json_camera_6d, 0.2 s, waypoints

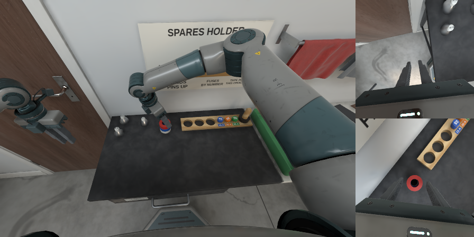R -69 7 699, 26 48 84, 57 63 -53, 80. L -471 93 584, 1 63 78, 100 -3 1, 26. Base. Head -4 50. Camera 1422, 0 -64 -77
{"right": {"position": [-0.069, 0.007, 0.699], "rotation": [0.783, -0.612, 0.107, 0.566, 0.632, -0.529], "gripper": 0.080}, "left": {"position": [-0.471, 0.093, 0.584], "rotation": [-0.028, -0.775, 0.632, 1.000, -0.028, 0.011], "gripper": 0.026}, "base": [0.000, 0.000, 0.000], "head": [-0.069, 0.871]}

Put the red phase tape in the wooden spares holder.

{"right": {"position": [-0.069, 0.013, 0.705], "rotation": [0.783, -0.612, 0.108, 0.566, 0.632, -0.529], "gripper": 0.080}, "left": {"position": [-0.471, 0.093, 0.584], "rotation": [-0.028, -0.775, 0.632, 1.000, -0.027, 0.011], "gripper": 0.026}, "base": [0.000, 0.000, 0.000], "head": [-0.068, 0.871]}
